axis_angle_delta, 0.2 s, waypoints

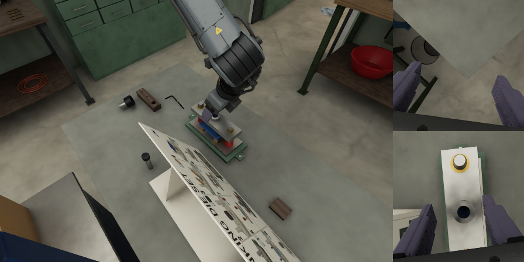R 187 -404 133, -25 -29 -93, -76 65 0, 62. L 452 -9 332, 9 -13 -99, -97 20 -11, 94. Base. Camera 643 -398 627, -60 -9 -79, -8 100 -5

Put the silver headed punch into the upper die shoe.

right position: 2.4 -4.8 5.0; rotation: 0.13 -0.16 0.98 33.0; gripper: 4.8
left position: -0.1 -0.1 0.0
base: 0.0 -0.1 0.0
